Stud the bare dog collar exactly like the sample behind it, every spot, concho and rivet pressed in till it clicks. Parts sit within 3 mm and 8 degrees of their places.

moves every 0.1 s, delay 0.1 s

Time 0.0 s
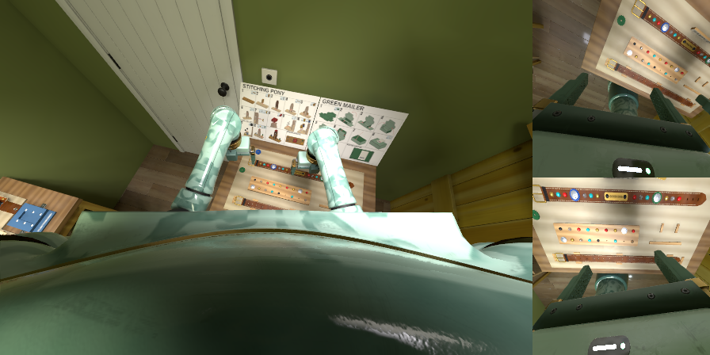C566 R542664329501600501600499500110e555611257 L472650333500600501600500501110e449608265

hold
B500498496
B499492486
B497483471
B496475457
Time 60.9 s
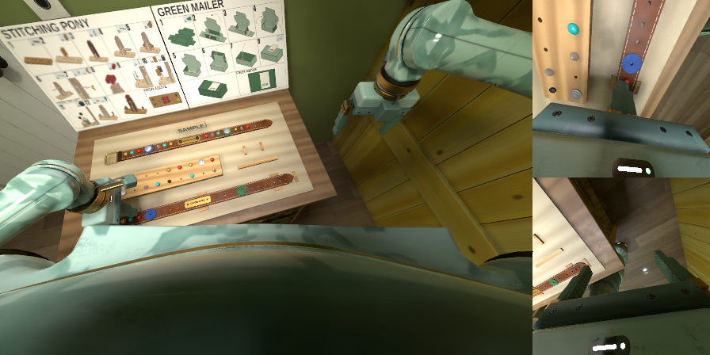C566 R561596326500600500600500500110e621541287 L402629281500600500528500404019e369562219

L466497536e494495524
L471501530e496497520
L483501517
L494500505
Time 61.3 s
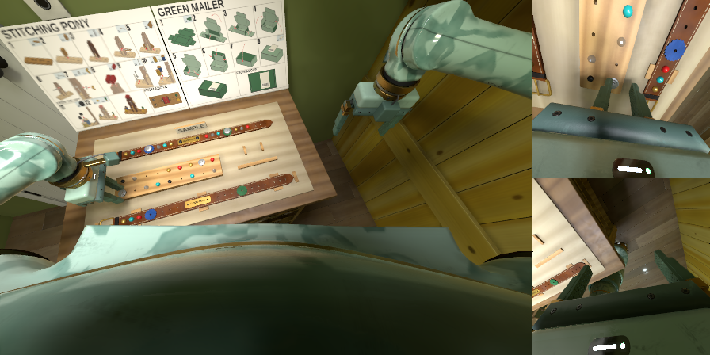C566 R561597326500600500600500500110e621541286 L389628295500600500528500404031e367560227

hold
hold
hold
hold
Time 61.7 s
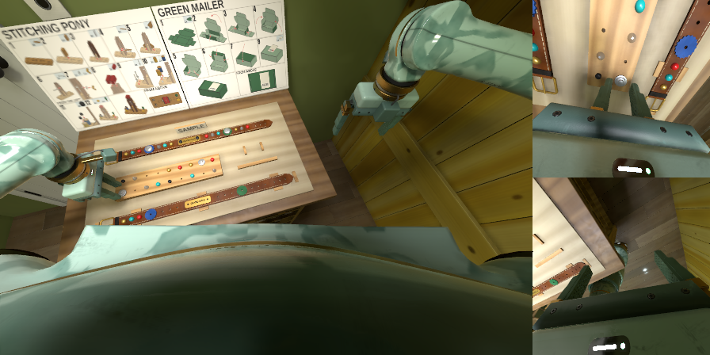C566 R561597326500600500600500500110e621541287 L389628295500600500528500404031e367560227

L501506500
L501512500
L500512500
L501508500
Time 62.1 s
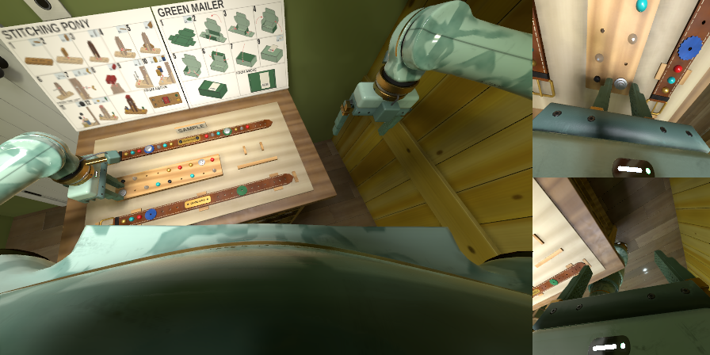C566 R561597326500600500600500500110e621541287 L389632296500600500528500404031e367562228

hold
hold
hold
L500500500500500500469
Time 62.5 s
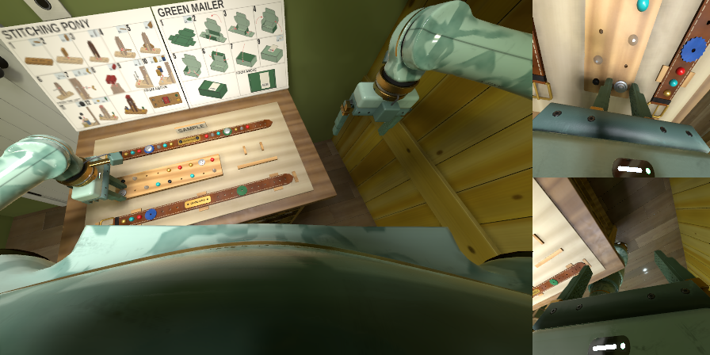C566 R561597326500600500600500500110e621541287 L389633296500600500528500404031e368562228

hold
hold
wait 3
L499493500
L500487499
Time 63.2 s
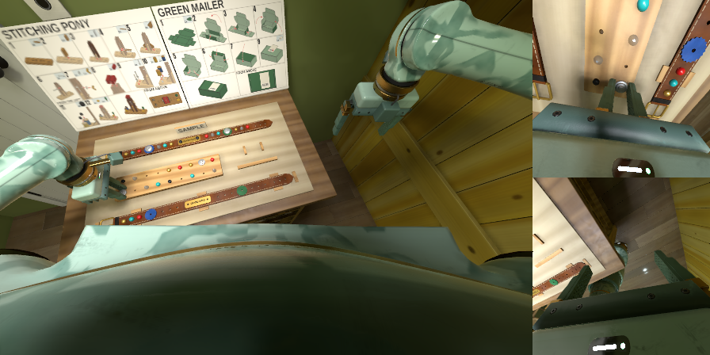C566 R561597326500600500600500500110e621541287 L389633296500600500528500404021e368563228

L506486495
L514487491
L524491485
L532496480
